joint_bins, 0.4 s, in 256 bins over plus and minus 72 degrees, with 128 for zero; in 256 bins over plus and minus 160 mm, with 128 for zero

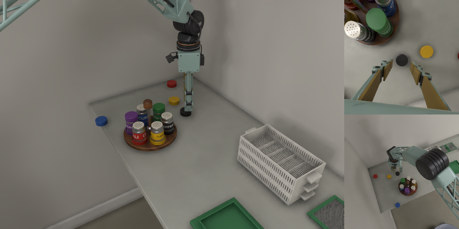R joints -16 60 71 0 49 45, 960 268 65, 0 0 -100, 49 87 0, 67. Torso joints 166. Camera 406 -578 694, 40 72 -57, 86 -50 -3

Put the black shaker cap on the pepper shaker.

128 131 128 128 125 128 97 128
